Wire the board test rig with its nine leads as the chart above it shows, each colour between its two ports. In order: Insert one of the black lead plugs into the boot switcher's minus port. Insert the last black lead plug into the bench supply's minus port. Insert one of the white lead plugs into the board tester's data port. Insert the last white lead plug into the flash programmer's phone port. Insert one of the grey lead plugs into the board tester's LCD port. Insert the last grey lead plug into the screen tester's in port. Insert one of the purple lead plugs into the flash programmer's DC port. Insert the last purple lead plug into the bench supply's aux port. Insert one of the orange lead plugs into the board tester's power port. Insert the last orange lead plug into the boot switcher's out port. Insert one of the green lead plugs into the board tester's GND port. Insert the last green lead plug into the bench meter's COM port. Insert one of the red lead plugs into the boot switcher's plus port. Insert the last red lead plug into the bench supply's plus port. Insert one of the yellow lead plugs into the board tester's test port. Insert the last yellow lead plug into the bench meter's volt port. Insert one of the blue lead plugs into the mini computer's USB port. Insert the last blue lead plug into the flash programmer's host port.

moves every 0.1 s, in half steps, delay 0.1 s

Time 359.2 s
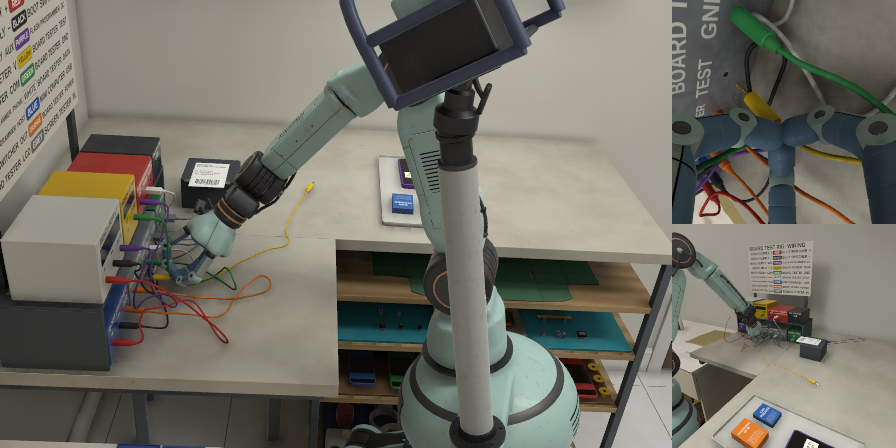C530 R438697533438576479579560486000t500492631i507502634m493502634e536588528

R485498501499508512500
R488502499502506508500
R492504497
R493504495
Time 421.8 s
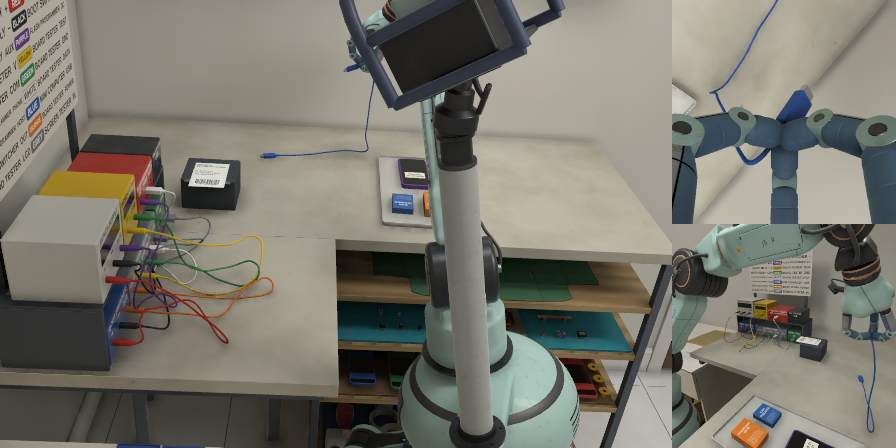C530 R531638680458586529483461591000t500491633i505502632m493505634e555604577

R587488490488542513500t500509494i490494492m512493490
R587488490488540513500t500508494i491495493m511493491
R584490489490538512500t500508495m510494492
R578490490492536511500
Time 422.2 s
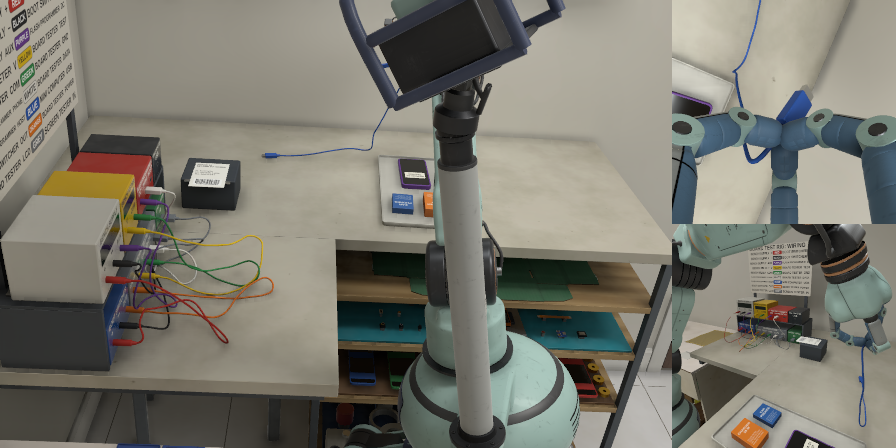C530 R550635677459585535516469594000t500491633i505502632m493505634e561599571

R561492492495526507500
R542494495497518504500
R521498498
R504500500500502500500
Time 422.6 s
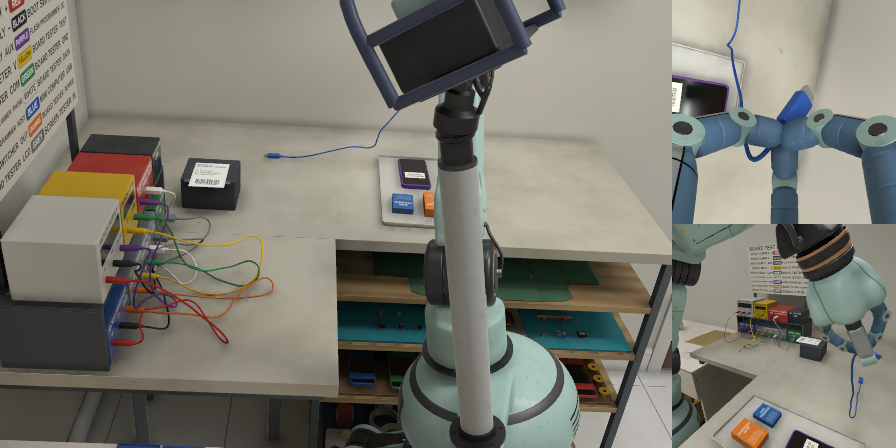C530 R560634676461584538531473591000t500491633i505503632m493505634e564597569

hold
hold
hold
hold
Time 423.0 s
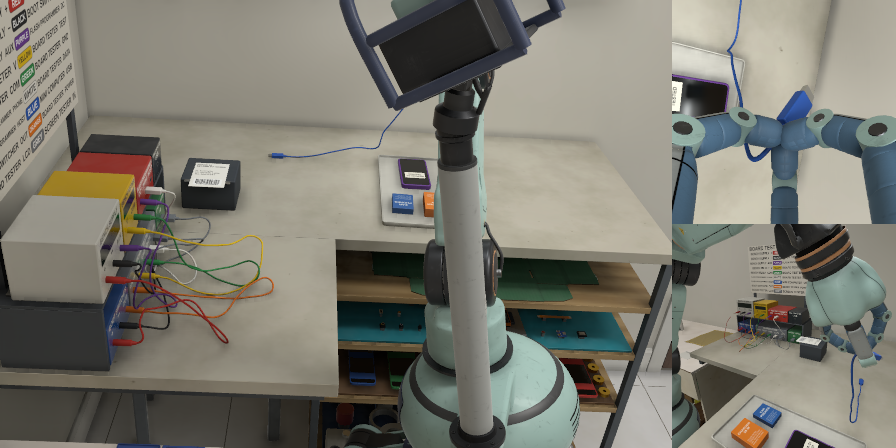C530 R560634676461584538531472591000t500491633i505503632m493505634e564597569

hold
hold
hold
hold
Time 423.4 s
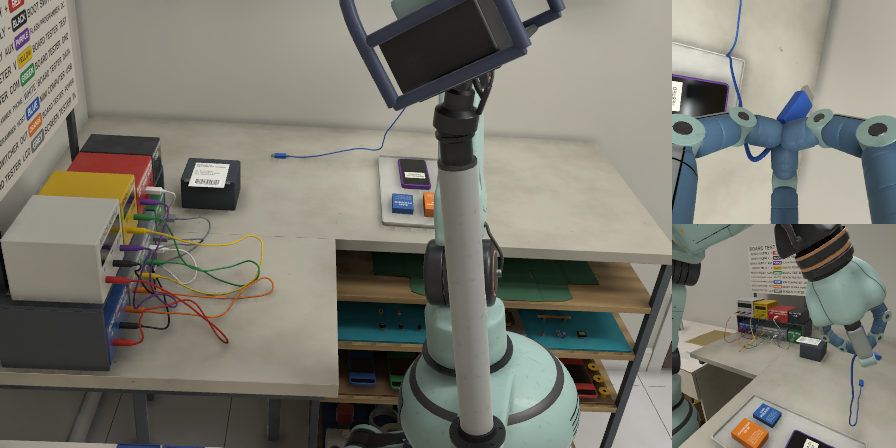C530 R560634676461584538531472591000t500491633i505503632m493505634e564597569

hold
hold
hold
hold
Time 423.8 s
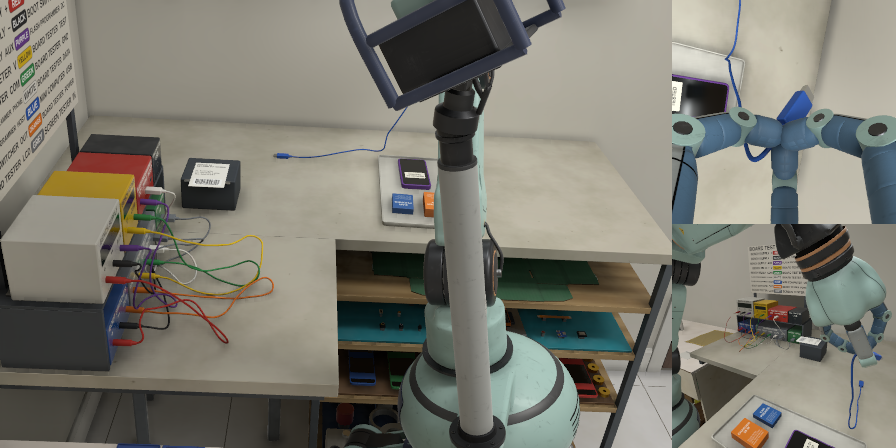C530 R560634676461584538531472591000t500491633i505503632m493505634e564597569

hold
hold
hold
hold
